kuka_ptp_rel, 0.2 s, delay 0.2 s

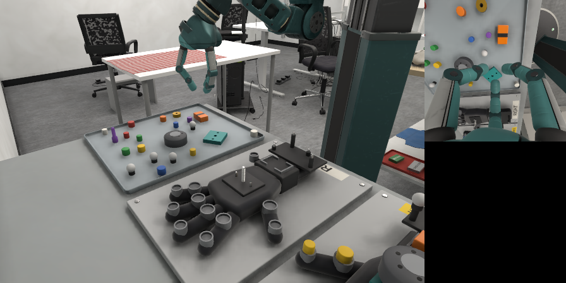R joints -41 -9 129 -22 -86 -152, 324 155 122, 1 -1 -100, -99 -12 -1, 27, tips 0 -22 153, 19 11 153, -19 11 153. Torso joints 779. Base. Camera 211 845 332, 12 -88 -47, -99 -12 -3

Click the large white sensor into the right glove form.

PTP_REL {A1 -10.73, A2 -3.13, A3 -1.64, A4 -4.04, A5 1.93, A6 8.08}
GRIP(27.8)
